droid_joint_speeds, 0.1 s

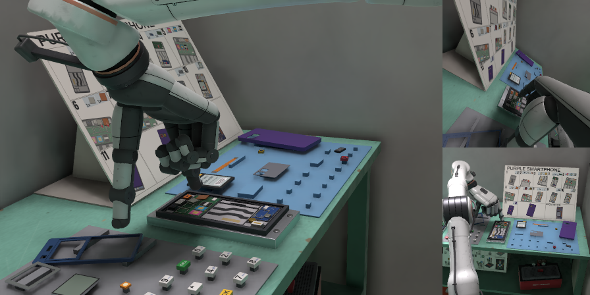R joints -21 36 59 -74 124 71, 684 109 824, 0 5 -100, -8 -100 -5, 95, tips 21 -12 176, 21 145 177, 9 62 105, -14 57 94, -30 55 85. Torso joints 238. Base. Camera 281 654 1098, 47 -83 -30, -88 -47 -5

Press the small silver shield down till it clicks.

[0.00, 0.04, 0.05, 0.08, -0.12, 0.12, 0.27, 0.000, 0.000, 0.000, 0.000, 0.000, 0.000, 0.000, 0.000, 0.000, 0.000, 0.000, 0.000, 0.000, 0.000, 0.000, 0.000, 0.000, 0.000, 0.00]
